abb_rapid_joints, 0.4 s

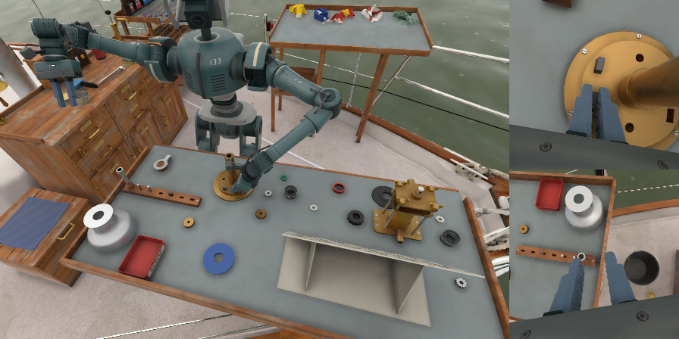R joints 144 64 -112 103 -73 79 18, 480 -298 1281, 52 19 -83, 34 -94 0, 25. L joints 84 61 -104 102 -65 52 -63, 438 199 928, 0 -56 -83, -100 -1 0, 7. Torso joints 445. Base. Camera 998 475 1724, -63 -21 -75, -26 96 -5
T_ROB_R: MoveAbsJ [143.8,64.0,-112.3,102.8,-72.6,78.9,18.3], vmax, fine, tool0;
T_ROB_R: g_MoveTo 25.1;
T_ROB_L: MoveAbsJ [84.2,61.4,-104.4,102.2,-65.4,51.7,-62.8], vmax, fine, tool0;
T_ROB_L: g_MoveTo 6.7;
Set_torso [444.7];
Set_base [0.0,0.0,0.0];

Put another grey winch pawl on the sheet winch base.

T_ROB_L: g_MoveTo 16.7;
